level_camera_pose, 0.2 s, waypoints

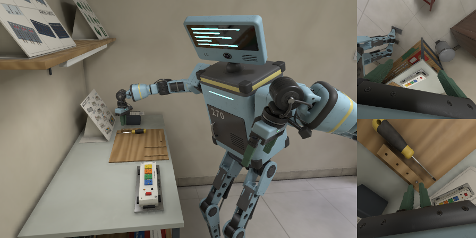R -384 642 1602, -1 100 -1, -41 -1 -91, 14. L 242 352 639, -17 97 19, -74 0 -67, 110. Base. Camera 715, 1 35 94, 100 -2 0
R404661651499600499459499409014 L560588410483597519426500433110 B500500500

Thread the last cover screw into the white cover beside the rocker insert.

R404665651499600499458499409014
